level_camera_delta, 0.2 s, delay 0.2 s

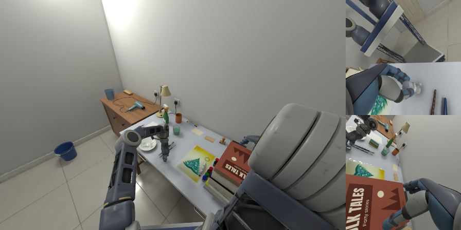R 360 449 363, 0 100 0, -5 0 100, 81, tips 13 -10 103, 18 89 104, 3 90 105, -11 90 102. L -64 745 547, 0 100 0, -22 0 98, 18, tips 12 -23 104, 20 -52 106, 5 -55 105, -9 -36 47. Camera 795, 0 56 83, 100 0 0

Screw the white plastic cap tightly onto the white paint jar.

R500500500 L499501501500500500485t501481494i498509497m500510496r500500500
